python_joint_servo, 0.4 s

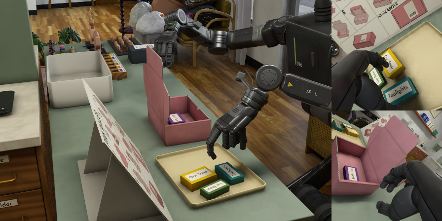R joints 71 51 -36 94 98 -67 -26, 574 -205 171, 20 31 -93, 50 78 37, 25, tips 15 27 124, 24 66 126, 6 67 125, -10 40 67, -21 39 59. L joints 76 63 -55 102 59 -77 42, 569 353 86, 0 -3 -100, -99 -14 0, 81, tips 15 2 124, 24 -95 125, 6 -95 125, -10 -40 66, -21 -39 60. Torso joints 183. Base. Camera 996 1284 636, -24 -89 -39, -96 28 -3
right.servo_j([1.237, 0.886, -0.635, 1.636, 1.705, -1.168, -0.459])
right.gripper.move(0.025)
right.move_thumb(0.015, 0.027, 0.124)
right.move_index(0.024, 0.066, 0.126)
right.move_middle(0.006, 0.067, 0.125)
right.move_ring(-0.010, 0.040, 0.067)
right.move_little(-0.021, 0.039, 0.059)
left.servo_j([1.326, 1.103, -0.953, 1.780, 1.032, -1.348, 0.741])
left.gripper.move(0.081)
left.move_thumb(0.015, 0.002, 0.124)
left.move_index(0.024, -0.095, 0.125)
left.move_middle(0.006, -0.095, 0.125)
left.move_ring(-0.010, -0.040, 0.066)
left.move_little(-0.021, -0.039, 0.060)
torso.move(0.183)
base.move(0.000, 0.000, 0.000)

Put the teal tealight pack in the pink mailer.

right.servo_j([1.238, 0.886, -0.635, 1.636, 1.704, -1.169, -0.457])
right.move_ring(-0.010, 0.040, 0.066)
left.servo_j([1.322, 1.127, -0.961, 1.775, 1.046, -1.322, 0.731])
left.move_thumb(0.015, 0.001, 0.124)
